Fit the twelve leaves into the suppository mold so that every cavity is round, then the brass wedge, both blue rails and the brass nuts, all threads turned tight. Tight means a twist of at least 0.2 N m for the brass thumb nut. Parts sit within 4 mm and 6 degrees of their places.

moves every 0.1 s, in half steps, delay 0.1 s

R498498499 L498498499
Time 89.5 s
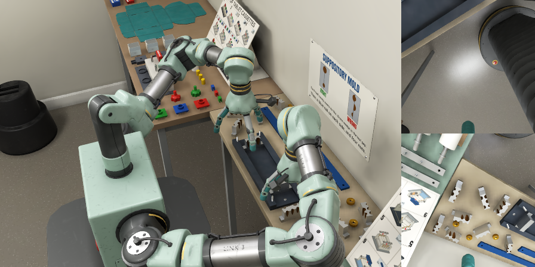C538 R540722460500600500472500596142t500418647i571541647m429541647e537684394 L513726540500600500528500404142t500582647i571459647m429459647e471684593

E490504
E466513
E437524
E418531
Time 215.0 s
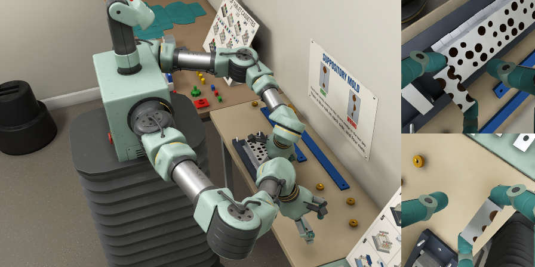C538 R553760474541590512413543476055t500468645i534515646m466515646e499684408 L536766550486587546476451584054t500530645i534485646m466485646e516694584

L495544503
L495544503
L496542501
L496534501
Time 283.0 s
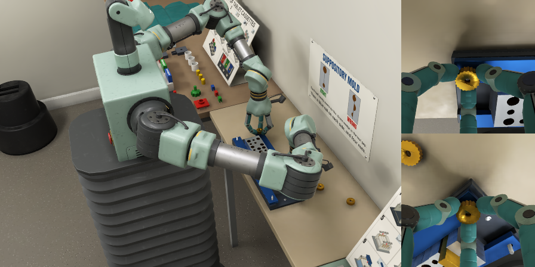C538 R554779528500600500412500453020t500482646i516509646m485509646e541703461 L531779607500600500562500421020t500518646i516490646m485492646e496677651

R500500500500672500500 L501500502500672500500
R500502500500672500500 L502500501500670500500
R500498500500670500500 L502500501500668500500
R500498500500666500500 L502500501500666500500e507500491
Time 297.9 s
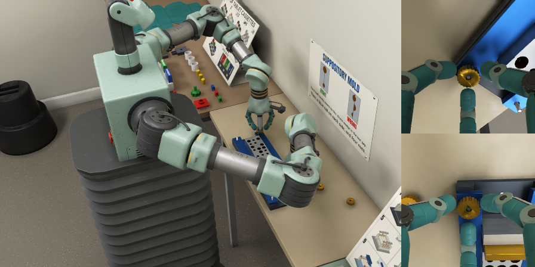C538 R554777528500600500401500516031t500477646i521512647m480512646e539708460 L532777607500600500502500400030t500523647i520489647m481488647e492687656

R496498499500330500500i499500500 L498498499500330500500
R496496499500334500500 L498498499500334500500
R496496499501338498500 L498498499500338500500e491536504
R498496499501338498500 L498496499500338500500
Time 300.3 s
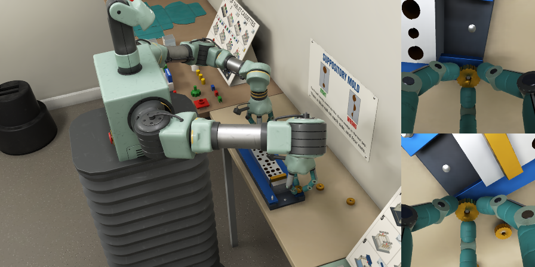C538 R555778528500600500574500567021t500480646i515509647m485509646e545680470 L532778608500600500421500561020t500519647i516490647m485492646e481718657

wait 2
R499498498i491493496m507496497
hold
Ri490493495
Rt500507498
Rt500507497
Ri489493494m508496496
Lt500489496i489510494
R499498496500516500500t500508497 L499498498500514500500
R499498496500560500500i488492494m509495496 L499498498500560500500
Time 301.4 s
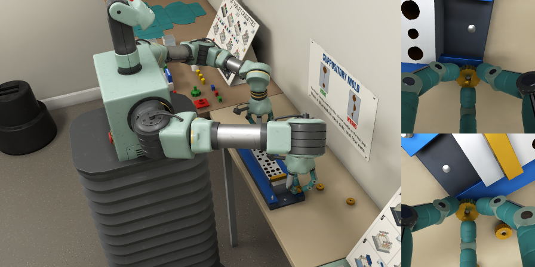C538 R555778528500600500574500567020t500481646i515510647m485509646e545680469 L532778608500600500421500561020t500519647i516491647m486492646e481718657

R499498498500608500500 L499498498500608500500
R499498498500644500500m508494496 L498498499502644501500
R497498497500662500500 L498498499500660500500
R497498497500668500500 L498498499500668500500
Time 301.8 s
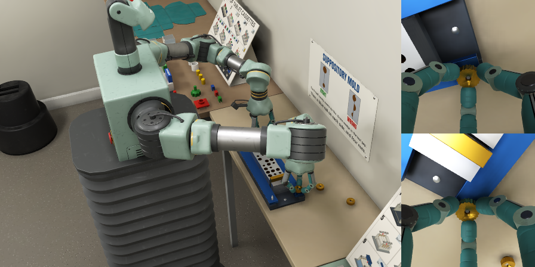C538 R555778528500600500598500521020t500480647i515509647m486509646e545683468 L532778608500600500463500593020t500519647i516490647m485492646e482715658

R497498497500670500500 L498498499500670500500
R498498499500672500500 L498498499501672498500
R498498499500672500500 L498498499501670498500
R498498499500672500500 L498498499500670500500i490511494m511505494
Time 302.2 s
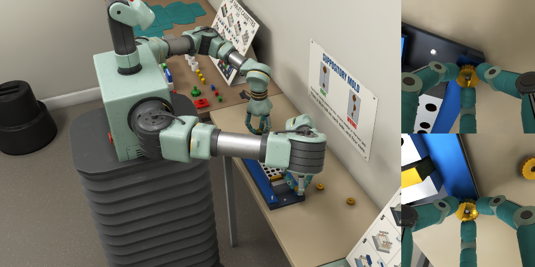C538 R555778528500600500578500437020t500480647i515509647m485509646e544688465 L532778607500600500548500588020t500518647i516490647m486491646e485707659

R498498499500672500500 L498498499500670500500
R498498499500670500500 L499498502500672500500
R500498500500670500500 L499498502500672500500
R500498500500672500500 L499498502500672500500
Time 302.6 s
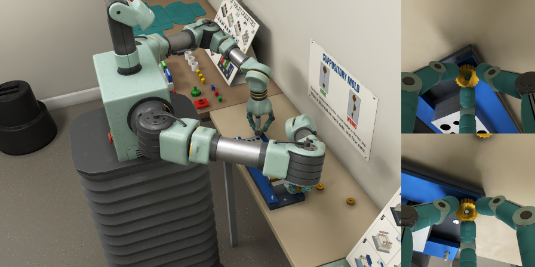C538 R554778527500600500488500401020t500480647i514509647m485509646e542696462 L531778607500600500600500506020t500518647i516490647m486491646e488699659

R500498500500672500500 L499498502500672500500
R500498500500672500500 L500498500500672500500
R500498500500672500500 L500498500500672500500
R502498501500672500500 L500498500500670500500
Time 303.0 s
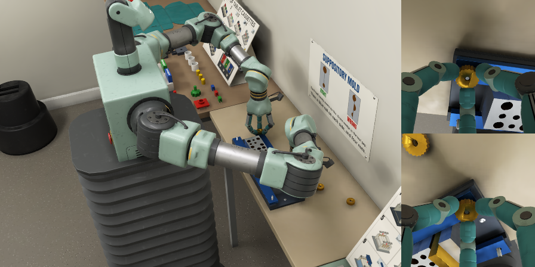C538 R554778528500600500415500447020t500481647i514509647m484509646e541703460 L531778607500600500567500426020t500518647i516490647m486491646e490692657

R502498501500672500500 L502498501500670500500
R502498501500672500500 L502498501500670500500
R501498498500672500500 L502498501500672500500
R501498498500672500500 L502498499500672500500
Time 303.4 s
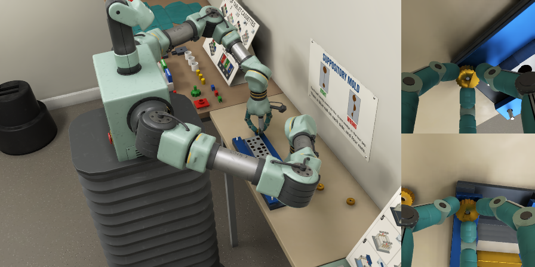C538 R554778528500600500403500523020t500481646i514510647m485509646e539708460 L531778608500600500495500400020t500518647i516490647m485491646e492688656

R501498498500670500500 L501498498500672500500
R501498498500670500500i488491493m509495496 L501496498500672500500
R501498498500672500500 L501496498500672500500
R501498498500672500500 L501498498500672500500
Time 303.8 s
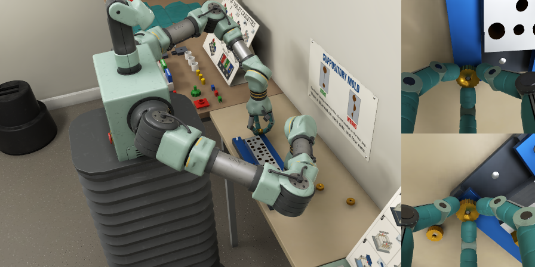C538 R554778528500600501457499590020t500481646i515510647m485510646e536715459 L531778608500600500419500442020t500518647i516490647m485491646e494682654

R501498498500658500500t500505498i491494496m505496498 L501496498500656500500t500493497i493508496m507503497
R499496498498612499500t500501499i497499499m501499499 L499496498500612500500t500498499i498502499m502501499
R499494498498550499500t500499500i500501500m499500500 L499492498500550500500t500501500i501499500m499499500
R499490498498468499500t500498500i501502500m497501500 L499490498500468500500t500502500i502499500m498499500
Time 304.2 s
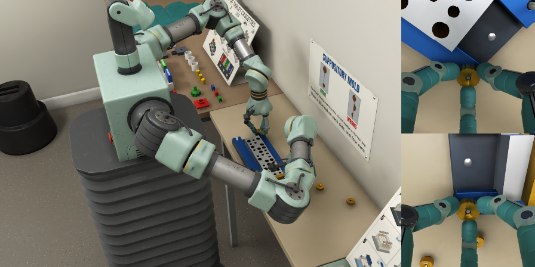C538 R554778528500600500531500595022t500481646i516510648m485511646e533722460 L532778608500600500401500513022t500520648i516490647m485491646e495678652

R499488498500404500500t500496500i502502499m496501500 L499488498500402500500t500503500i503498500m497498500
R498488499501362498500t500497500i501501499 L497490497500358500500t500503500i504498500m496498500
R498492499500344500500t500499500m498501500 L496494499500340500500t500503499m498498500e493526510
R498496499500336500500i501500500 L496496499500332500500t500502499i502499500m498499500
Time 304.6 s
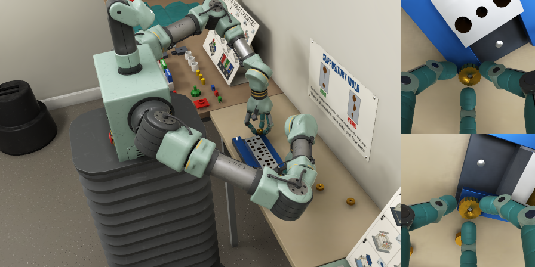C538 R555777527500600500487500599028t500477646i518512647m482511646e535719460 L532777607500600500405500469029t500523648i519488647m482489646e495678653

R498496499500334500500i502500500 L498496501500330500500t500500499
R498498499500334500500t500499500m499500500 L498498501500328500500i500501499
R496498499500334500500t500499500 L498498499501330498500t500499500
R498496499500332500500i501499500 L498498499501330498500
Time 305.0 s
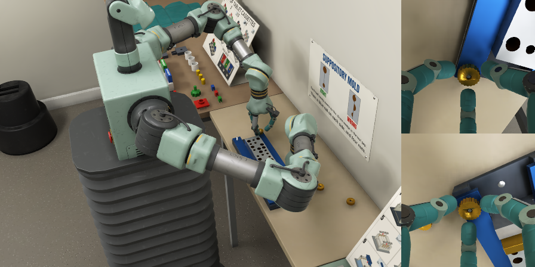C538 R555777528500600500416500554030t500477646i520512647m481512646e538711459 L532777608500600500464500407031t500524647i520488647m481489646e493683655

R498496499500332500500 L496498499500328500500
R498496499500332500500 L498498499500328500500
R496498499500334500500 L498498499500328500500
R496498499500334500500 L498498499500328500500
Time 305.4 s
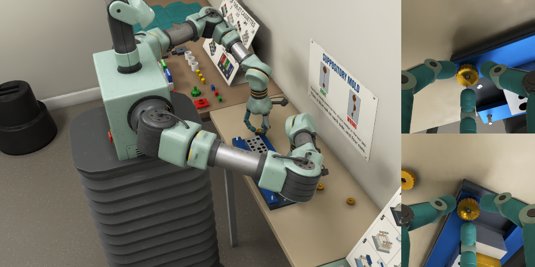C538 R555777528500600500408500460030t500477646i520511647m480512646e540702460 L532777607500600500560500420030t500523647i520489646m480489646e490690657

R498498499501334498500 L498498499500328500500
R498496499501332498500 L498496499500330500500
R498496501500332500500 L498498499500330500500
R498496499500332500500 L496498499500330500500
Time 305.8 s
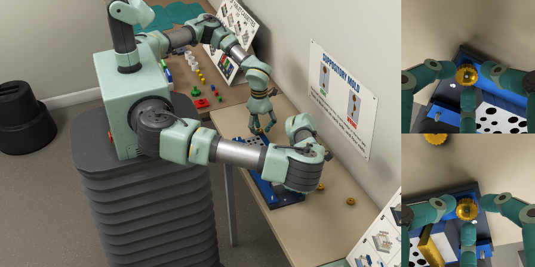C538 R555777528500600500472500404030t500477646i520511647m480512646e542695462 L532777607500600500600500497030t500523647i520489646m480489646e488697659

R498496499500334500500 L496498501500328500500e489542501
R498498499500334500500 L496498501502328501500
R498498499500334500500 L498498499502328501500
R498496499500332500500 L498496499500328500500
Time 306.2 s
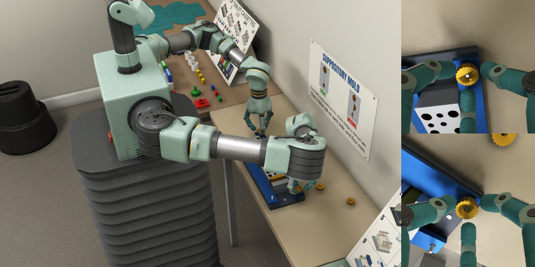C538 R555777528500600500546500411030t500477646i520511647m480512646e543691463 L531777608500600500573500569030t500523647i520489646m480489646e486702659

R498496499500332500500 L498496499500328500500
R498496499500332500500 L498498499500330500500
R498498499501332498500 L498500499500330500500
R498502499501332498500 L498502499500330500500
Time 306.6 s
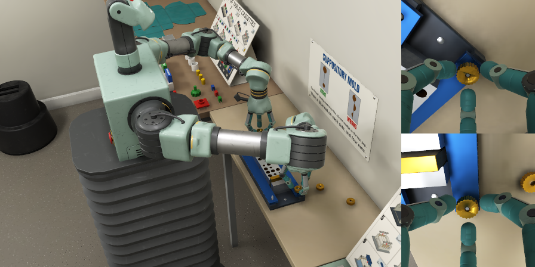C538 R555777528500600500599500490030t500477646i520511647m480512646e544684466 L532777608500600500481500598030t500523647i520489646m480489646e483711659

R496506499500348500500t500505500i495497499m503498500 L498504499500344500500t500494500i496502500m504502500
R498506499498392499500i495497500 L498506499500388500500
R499504498498438499500m503498500 L498506499m504502500
R498502499t500499500i500501500m504498500 Lt500500499i496502500m504502500
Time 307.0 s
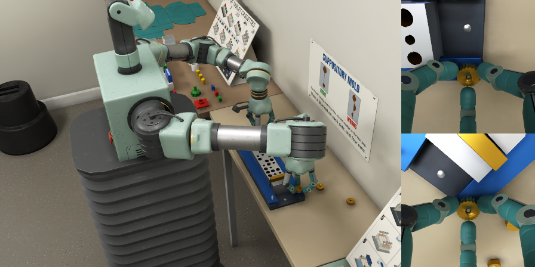C538 R554778528500600500585500553024t500480647i517510647m483510646e545681469 L532778608500600500424500565023t500520647i517490646m484490646e481717657

Rm504498501 L499502498500490500500t500500499i500499500m504502500
Rt500500499m504498500 L499500498t500496498i498501499m502502499
Rt500503499i496498499m502499499 Lt500492498i494503497m505504497
Rt500506498i492495497m505497496 Lt500488496i490506495m509506494
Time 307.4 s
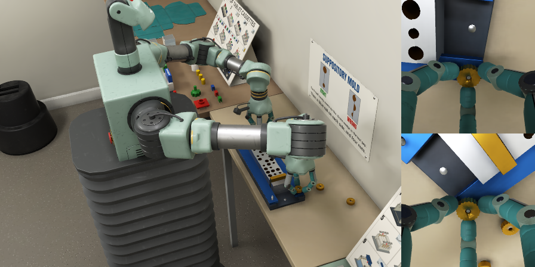C538 R555778528500600500582500557023t500479646i518511647m485509647e545681469 L532778608500600500421500561022t500520647i517490646m485491647e481718657

Ri493496497m504497497 Li490506495m510506495
Ri493495497m505496497
Rt500506498i492495497m507496497 Lm509506495
Li491507495
R498496499
Ri492495496
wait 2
R498496499500548500500 L499498498501548498500
R498496499502594501500 L499498498501594498500
R498496499502636501500 L499498498501636498500
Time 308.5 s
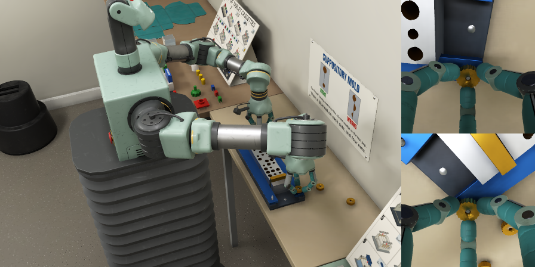C538 R555778528500600500587500548021t500481646i516510647m485509646e545682469 L532778608500600500427500568020t500519647i515490646m485492646e482716657

R498498499502652501500 L498498499500652500500
R498498499500660500500t500507497 L498498499500660500500i492509496
R498496499500662500500t500508497i491494496m508495496 L498496499500662500500
R498496499500662500500t500509496i490493494m509495495 L498496499500662500500
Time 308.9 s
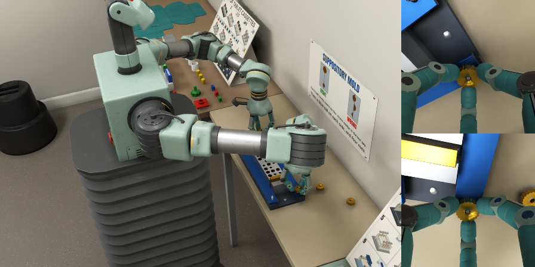C538 R554778528500600500596500473021t500481646i515510647m485509646e544687466 L532778607500600500496500600020t500519647i516490646m485492646e484709659

R498496499500662500500i489493494m510494495 L498498499500662500500
R498496499500662500500 L498498499500662500500
R500496500500662500500 L498498499500662500500
R500496500501662498500 L498496501500662500500
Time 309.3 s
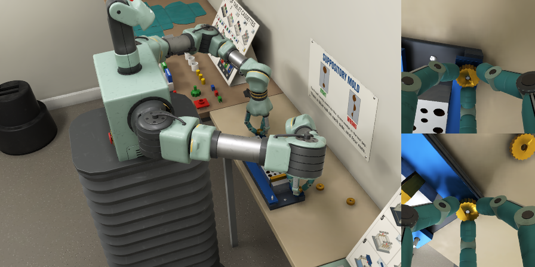C538 R554778528500600500543500410020t500481646i515510646m485508646e543693463 L531778607500600500573500569020t500518647i516490646m485492646e486703659

R500496500501662498500 L498498501500662500500
R500496500501662498500 L499498502500662500500i491510494
R500496500500662500500 L500498500500662500500
R500496500500662500500 L500496500500662500500
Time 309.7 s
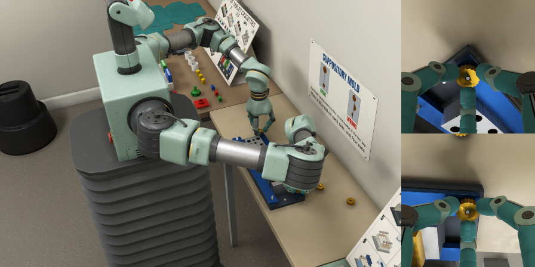C538 R554778528500600500471500404020t500481646i515510646m485509646e542697462 L531778607500600500600500502020t500518647i516490646m485491646e488698658

R500496500500664500500 L500496500500662500500e517454490
R500496500500664500500 L500496500500662500500
R501496498500656500500t500507497i493494496m507496496 L500496500500654500500t500493497i494507496m508504496
R501494498500616500500t500502499i497498499m502498499 L500496500500616500500t500498499i498503499m503501499
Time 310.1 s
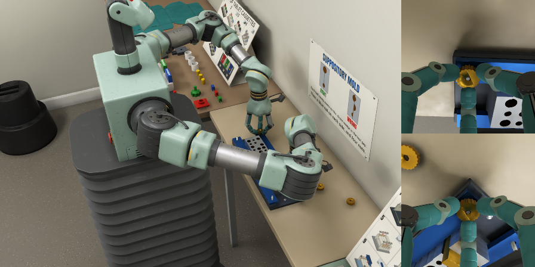C538 R554778528500600500409500458020t500481646i515510646m485510646e540704460 L531778608500600500567500426020t500518647i515490646m485492646e490691657

Rt500499500i500502500m498498500 L500494500500564500500t500501500i501500500m500499500
R498494499t500497501i501503500m497498500 L500490500498494499500t500502500i503500500m500498500
R498494499t500495501i502504500m497498500 L498488499498436499500t500504500i504500500m499497500
Rt500497500m498499499 L498488499500398500500i503499500
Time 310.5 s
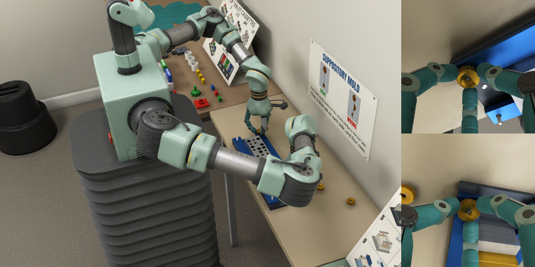C538 R555778528500600500400500507024t500480646i517510647m483512647e539707460 L532778608500600500531500405024t500520647i517489646m482491647e491688657

R496500501 L496492499500380500500m499498499
R496504499 L496496499500374500500i501500500
R496510499t500504500i497497500m503497500 L498498499501372498500m499499500
R498508499i496496500 L496502499500372500500
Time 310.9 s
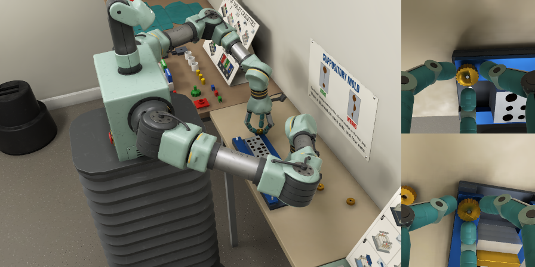C538 R555778528500600500400500508028t500478646i519512647m482511646e539707460 L532777608500600500575500434029t500523647i519488646m481489646e490691658

R498506499m504498500 L498506499500378500500
Rt500504501i500499500m499501500 L498510499500408500500i501500500
Rt500502499i496498498m504498498 L498512499t500495499i497502500m503502500
R498500499t500505498i491495496m509495496 L498510499m504502500
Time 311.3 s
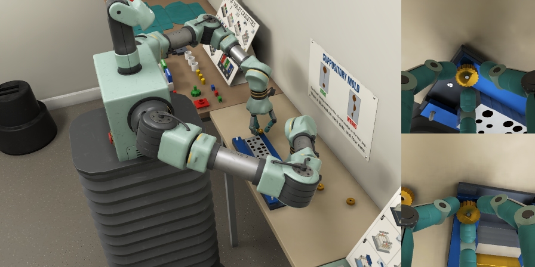C538 R554779528500600500400500508023t500482647i517510647m482510647e539708460 L532778608500600500600500495030t500523647i519489646m480489646e488697659

Rt500507496i487493494m513492494 L498508499t500495500m504502500
Rm512493494 Lt500496500i499501500m504502500
Ri488495494 Lt500499500i498501499m501502499
Lt500497498i494504497m505504497
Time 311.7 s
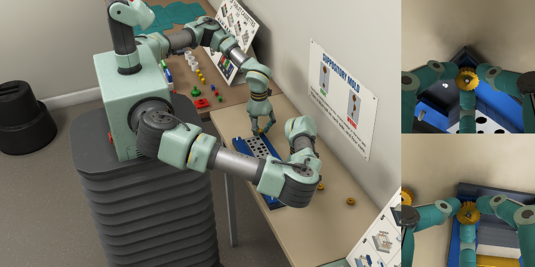C538 R554779528500600500400500508020t500482646i516508646m483509646e539708460 L532779608500600500600500501022t500518647i518490646m484490646e488698658

Lt500494496i489506495m509507495
Lt500492496i489506495m510507495
Lt500493497
R498498499500506500500t500509496i485494493m514493493 L498500499500504500500t500491496i487507493m512508493
R498498499500528500500t500516491i477489486m523488486 L498498499500528500500t500484492i478511487m521513487
R498498499500556500500t500521488i471486481m528485481 L498498499502554501500t500480489i473514482m526516482
R498498499500576500500i471486480 L498498499502576499500t500480488
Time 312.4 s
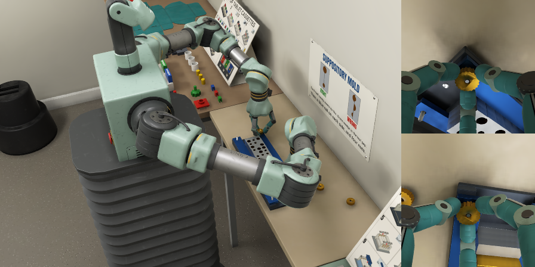C538 R554779528500600500401500511020t500483646i516508646m484509646e539709460 L532780608500600499600500499020t500517645i516491645m484491646e488698658

R498498499500584500500i470487480m527483481 L498498499501584498500t500485492i481512488m522510487
R498496499500582500500 L497498497500582500500t500486493i483513489m524508487
R496496499501578498500i469489480 L497498497500578500500t500484492i481516487m527508485
R498496499501572498500 L496498499500572500500t500481490i479518484m530509482
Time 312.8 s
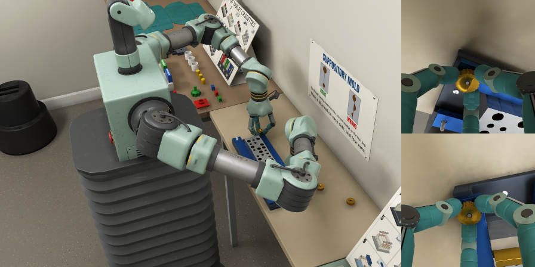C538 R555780528500600500415500553019t500484645i517507646m485510646e537713460 L532780608500600500589500455019t500516645i513489645m482494646e489694658

R496496499500568500500 L496498499500568500500t500480489i478519483m531509481
R498496499500564500500i468491480m525481481 L496498499500564500500
R498496501500560500500i467493480m524479481 L496498499500560500500i479520483m532508481
R498498501501556498500 L498498501500558500500
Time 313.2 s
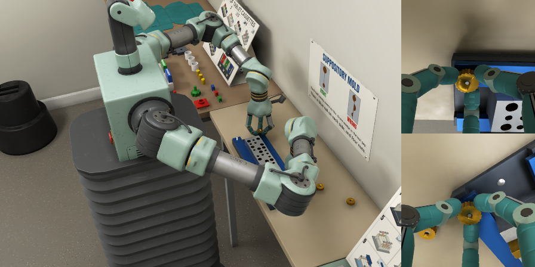C538 R554780528500600500436500577019t500484645i517505646m487512646e537715460 L532780607500600500571500430019t500516645i513488645m482495645e490693657

R500496500500554500500m523476481 L499496502501556498500i479523483m530503483
R500498500500554500500 L501496502500554500500i479525482m530502483
R500496500500552500500i469494481m521474481 L501496502500550500500
R500496500500538500500i468495481m520472481 L501498502500538500500i481528482m530502483
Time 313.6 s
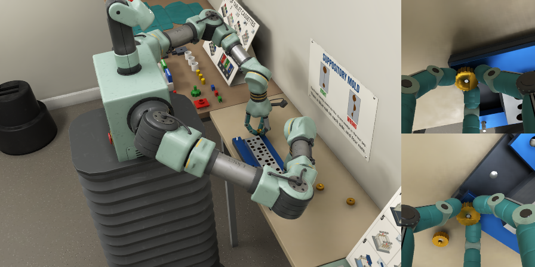C538 R554780528500600500461500592018t500484645i516505645m488514646e535718460 L531780607500600500547500412018t500516645i512486645m485496645e491691657

hold
Ri468497481m519471480 Lt499480488i483530482m530501483
Rm519470480
Lt499479488i484531481m530500483
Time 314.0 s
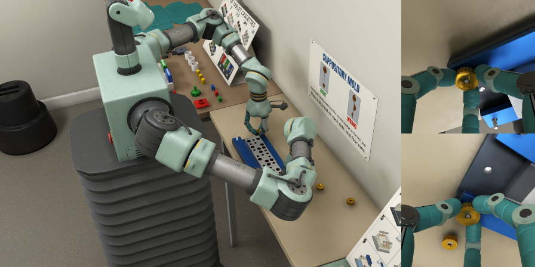C538 R554780528500600500476500597018t500484645i515505645m488514646e535719460 L531780607499600500533500405018t500517645i512486645m485495645e491690656

R502496501501502498500t501520488i468498481m518469480
Lt499479488i484532481
Rt501521488i468498482m518468480
Rt501516492i476494487m517476485 L504496501t499484491i485524486m522505488
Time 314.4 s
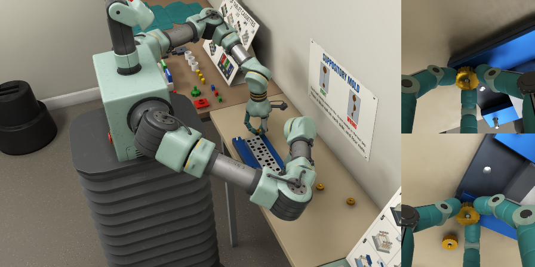C538 R554780528500600500476500597018t500483645i514507645m487513646e535719460 L531780607499600500532500405018t500517645i513487645m486493645e491690656

Rt500506498i492498497m506493497 Lt500494498i494507497m508501497
R502494499t500499500i501499500m500501500 L504494499t500501500i500499500m499501500
R502494499t500499500i502500500m499502500 L504492499t500501500i502498500m498499500
R501490498t500501499i499499499m500500499 L502490499t500499500i501500500m501500500
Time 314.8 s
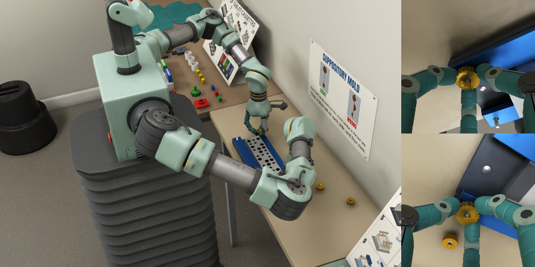C538 R554779528500600500477500597021t500482646i516507646m487514646e535719460 L531780608499600500532500405021t500518646i513486645m485493646e491690656

R500480500500500500500t500500499i499500499m499500499 L500480500t500500499i502500500m501499499
R498470499500498500500t500494500i504503499m494502500 L497470503501498498500t500505500i505499500m497497499
R500462500500484500500t500492500i505505499m491501500 L489458518501486498500t500507500i507500500m496496499e485472516
R502460501500464500500i505506500m492500501 L476452539500468500500i507501501m495495500e468470532
